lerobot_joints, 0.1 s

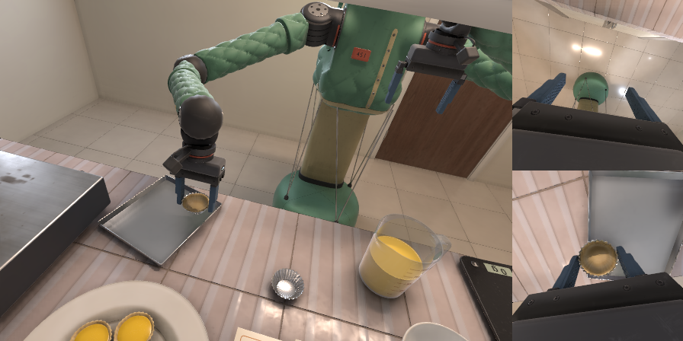R joints 63 48 -56 87 66 -92 30, 907 -406 68, 18 0 -98, 0 -100 0, 67. L joints 85 32 -65 116 96 -112 84, 640 43 304, 0 0 -100, 0 -100 0, 110. Torso joints 577. Camera 1336 -211 540, -78 -12 -62, -23 97 11
{"right_j1.pos": 63.1, "right_j2.pos": 48.4, "right_j3.pos": -55.9, "right_j4.pos": 86.6, "right_j5.pos": 65.9, "right_j6.pos": -92.3, "right_j7.pos": 30.4, "right_grip.pos": 61, "left_j1.pos": 85.5, "left_j2.pos": 31.9, "left_j3.pos": -64.6, "left_j4.pos": 116.0, "left_j5.pos": 96.3, "left_j6.pos": -112.3, "left_j7.pos": 84.4, "left_grip.pos": 100, "t1.pos": 577.3}

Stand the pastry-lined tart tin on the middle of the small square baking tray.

{"right_j1.pos": 63.8, "right_j2.pos": 50.2, "right_j3.pos": -56.4, "right_j4.pos": 83.9, "right_j5.pos": 67.0, "right_j6.pos": -90.9, "right_j7.pos": 26.9, "right_grip.pos": 59, "left_j1.pos": 85.5, "left_j2.pos": 31.9, "left_j3.pos": -64.5, "left_j4.pos": 115.9, "left_j5.pos": 96.4, "left_j6.pos": -112.4, "left_j7.pos": 84.4, "left_grip.pos": 100, "t1.pos": 576.4}
